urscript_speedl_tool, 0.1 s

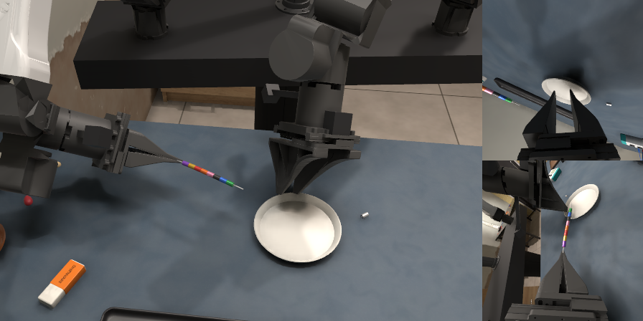R -90 454 468, 85 49 18, -27 70 -66, 0. L 70 485 447, -10 81 -58, 87 36 34, 26. Camera 525, 0 70 72, 100 -1 0

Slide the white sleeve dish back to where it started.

speedl(in_tool([0.000, 0.000, 0.000, 0.00, 0.00, 0.00]), a=5) # right
rq_move(255) # right
speedl(in_tool([-0.064, -0.088, 0.046, 0.43, -0.30, -1.37]), a=5) # left
rq_move(166) # left
